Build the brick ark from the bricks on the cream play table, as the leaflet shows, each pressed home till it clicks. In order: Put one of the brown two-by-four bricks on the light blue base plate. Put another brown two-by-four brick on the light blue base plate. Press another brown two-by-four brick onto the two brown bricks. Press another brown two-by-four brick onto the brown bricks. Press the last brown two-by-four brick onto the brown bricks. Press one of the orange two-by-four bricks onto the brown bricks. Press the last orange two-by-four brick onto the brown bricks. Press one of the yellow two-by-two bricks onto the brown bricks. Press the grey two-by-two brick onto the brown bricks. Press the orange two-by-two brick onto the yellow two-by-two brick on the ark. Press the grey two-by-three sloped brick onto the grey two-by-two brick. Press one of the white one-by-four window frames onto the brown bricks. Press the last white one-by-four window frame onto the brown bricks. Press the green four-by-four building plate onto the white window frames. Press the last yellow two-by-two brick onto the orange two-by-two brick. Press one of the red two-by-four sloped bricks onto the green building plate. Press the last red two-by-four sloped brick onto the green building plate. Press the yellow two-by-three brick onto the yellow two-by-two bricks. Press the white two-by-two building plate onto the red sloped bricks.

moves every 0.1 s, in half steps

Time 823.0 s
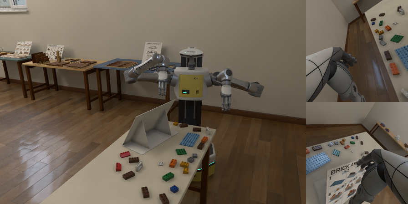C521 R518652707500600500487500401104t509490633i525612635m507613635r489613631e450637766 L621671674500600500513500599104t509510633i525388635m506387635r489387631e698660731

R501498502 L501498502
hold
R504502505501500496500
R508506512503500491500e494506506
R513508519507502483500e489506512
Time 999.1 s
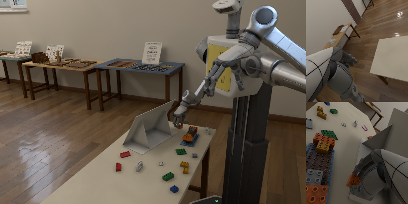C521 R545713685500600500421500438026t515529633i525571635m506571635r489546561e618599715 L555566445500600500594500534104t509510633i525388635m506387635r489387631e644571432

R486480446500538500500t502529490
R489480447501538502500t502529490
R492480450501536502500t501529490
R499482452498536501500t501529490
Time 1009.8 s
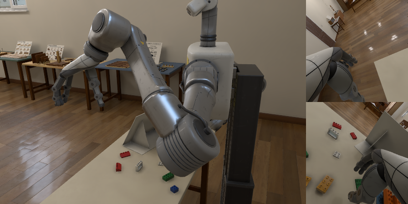C521 R546704595500600500410500544055t513515634i525587636m507587635r489543571e643610605 L442566423500600500598500478104t509510633i525388635m506387635r489387631e516571365

B536546446
B532541451
B527536458
B523530465
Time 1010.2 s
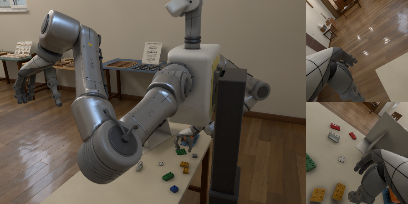C521 R540704584500600500417500556055t513515634i525587636m507587635r489543571e638610579 L414567428500600500594500465104t509510633i525388635m506387635r489387631e477571360

B518524472
B513517480
B507510488
hold
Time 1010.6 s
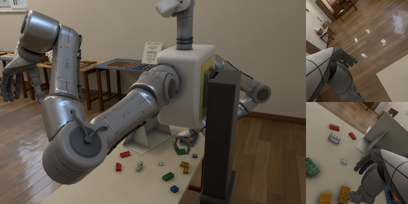C521 R538704580500600500420500560055t513515634i525587636m507587635r489543571e635610568 L403567431500600500592500460104t509510633i525388635m506387635r489387631e460571359

hold
hold
hold
hold
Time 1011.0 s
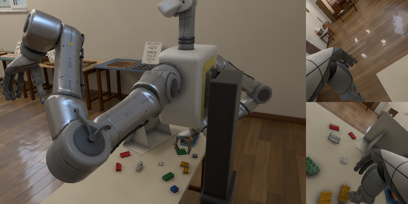C521 R539704580500600500420500560055t513515634i525587636m507587635r489543571e635610567 L405566431500600500592500460104t509510633i525388635m506387635r489387631e460571359

R511504513500492500500
R525510532500484500500
R539516548500476500500
R549522558500470500500
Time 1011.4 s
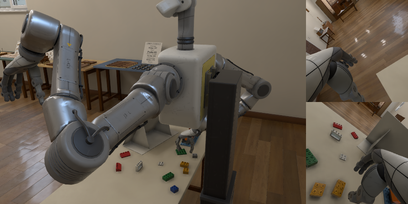C521 R545706587500600500412500548055t513515634i525587636m507587635r489543571e636606573 L404566431500600500592500460104t509510633i525388635m506387635r489387631e460571359

R552522563498468501500
R551522563498468501500
R550522561500466500500
R549524559500468500500
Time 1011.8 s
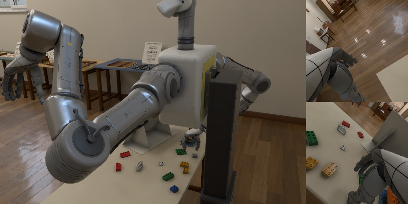C521 R555711600500600500403500525055t513515634i525587636m507587635r489543571e637600579 L404566431500600500592500460104t509510633i525388635m506387635r489387631e460571359

R545530553500472500500
R535536543500478500500
R521536527500486500500
R511532513
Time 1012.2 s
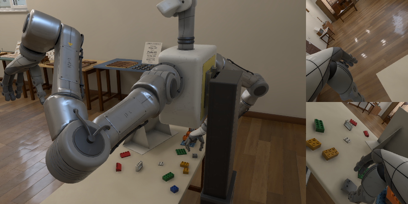C521 R562719608500600500401500511055t513515634i525587636m507587635r489543571e635605579 L405566431500600500592500460104t509510633i525388635m506387635r489387631e460571359

R503518503
hold
R500500500
hold
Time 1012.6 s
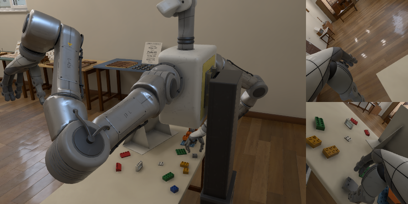C521 R562720608500600500401500511055t513515634i525587636m507587635r489543571e635607578 L404566431500600500592500460104t509510633i525388635m506387635r489387631e460571359

R501502502500498500500t500503500i500498500m500498500
R503504503t501506500i500495500m500495500
R504512505500496500500t501509500i500491500m500492500
R501530502t502510500i500490499m500490500e487530487
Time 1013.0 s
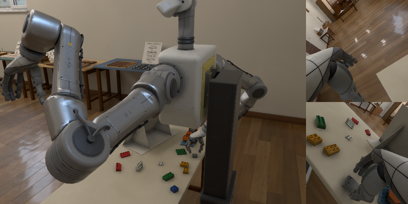C521 R562722609500600500400500509041t514522634i525579636m507580635r489543571e634608578 L404566431500600500592500460104t509510633i525388635m506387635r489387631e460571359

R500542500t502510500i500489499m500490500
R500534500t501509500i500493500m500490500
R501516502t500502500m500495500
Rt500504499i500498500m500498499
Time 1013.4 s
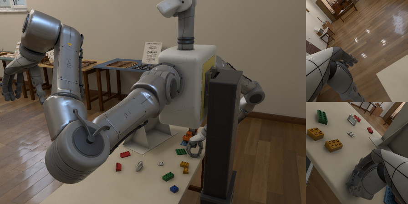C521 R562728609500600500400500509029t515527634i526572636m507572636r489543571e631614575 L404566431500600500592500460104t509510633i525388635m506387635r489387631e460571359

R503504501t501518494i499492497m500492496r500501498
Rt503530489i498486495m499486494r500500497
Rt503532488i498484495m499484494r500500497
Rt503532488i498483495m499483494r500500497
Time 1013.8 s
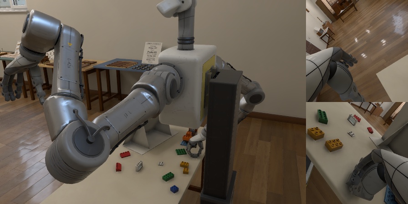C521 R562728609500600500400500509026t515530633i525572635m506572635r489544568e631614575 L404566431500600500592500460104t509510633i525388635m506387635r489387631e460571359

Rt503532488r500500497
Rt503532488r500500497
R501498502t503532488r500501497
R501478504t503532488i498484495r500501497
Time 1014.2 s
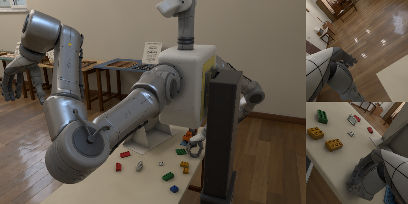C521 R562728609500600500400500509026t515530634i525571635m506571635r489544564e631614576 L404566431500600500592500460104t509510633i525388635m506387635r489387631e460571359

R501452510500502500500t503531488m500485493r500501497
R503428528500504500500t503531488i498485495
R503418547500506500500t503530489m499485494r500501498
R505420566500508500500t503530489
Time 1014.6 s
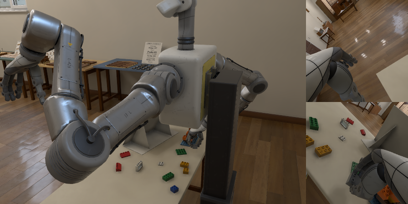C521 R563712616500600500401500512026t515530634i525571635m507572635r489546561e635602583 L404566431500600500592500460104t509510633i525388635m506387635r489387631e460571359

R506428580498510501500t503530489r499501499
R507440590498512501500t503530489
R506450595501514502500t502529489
R508458599503514501500t502529489
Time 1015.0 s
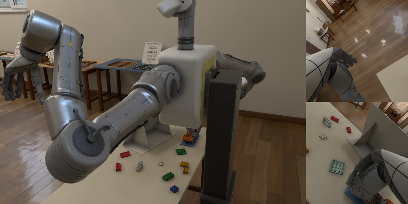C521 R564700636500600500402500521026t515530634i525572635m506571635r488546560e635591593 L404566431500600500592500460104t509510633i525388635m506387635r489387631e460571359

R508464601502514499500t502529489
R509474602500514500500t502530489e480494540
R508484605500514500500t502530489e473508540
R508498605502514499500t502530489
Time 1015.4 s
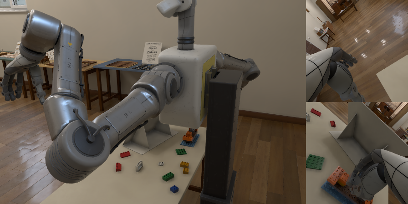C521 R566696658500600499405500531026t515530634i525572635m506572635r488546560e631589602 L404566431500600500592500460104t509510633i525388635m506387635r489387631e460571359

R508508605502514499500t502529489
R507522590502512499500t502529489
R506534570502510499500t502529489
R505538540t502530489
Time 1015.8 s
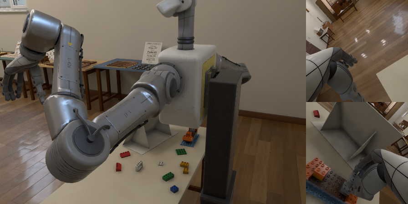C521 R567701676499600499408500539026t515530633i525572635m506571635r488546560e623597610 L404566431500600500592500460104t509510633i525388635m506387635r489387631e460571359

R504534518501504497500t502530489
R501520504t502530489
Rt502529489
Rt502529489
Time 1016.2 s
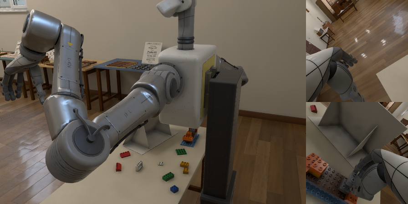C521 R567705677500600500408500540026t515530633i525572635m506571635r488546560e620601611 L404566431500600500592500460104t509510633i525388635m506387635r489387631e460571359

Rt502529489
Rt502529489
Rt502530489
Rt502530489
R503498497t502530489
Rt502529489
